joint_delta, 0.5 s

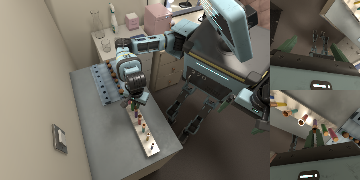R joints 112 39 -76 101 92 -103 43, 499 -190 167, 0 0 -100, 33 -94 0, 10. L joints 147 43 -83 114 125 -106 78, 362 180 342, 0 0 -100, 0 -100 0, 110. Torso joints 430. Base. Camera 758 58 818, -41 -40 -82, -69 73 -1

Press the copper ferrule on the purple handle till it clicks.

R486503495504488512499501 B500500500
